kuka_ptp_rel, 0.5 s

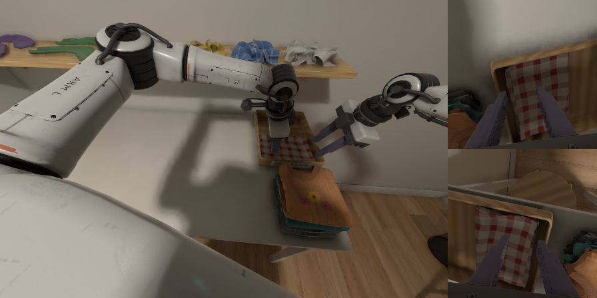R joints 95 29 -102 70 -75 67 -73, 607 -133 877, 14 26 -95, -92 -32 -22, 48. L joints 99 16 -105 85 -93 66 -2, 557 14 878, 27 -13 -95, 92 32 22, 48. Torso joints 313. Base. Head 24 49. Camera 141 32 1279, 60 26 -76, 41 -91 0

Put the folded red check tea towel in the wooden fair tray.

R: PTP_REL {A1 1.95, A2 1.32, A3 0.33, A4 2.45, A5 0.47, A6 2.23, A7 1.54}
R: GRIP(50.6)
L: PTP_REL {A1 1.66, A2 0.53, A3 1.21, A4 2.00, A5 1.44, A6 1.76, A7 1.06}
L: GRIP(50.9)
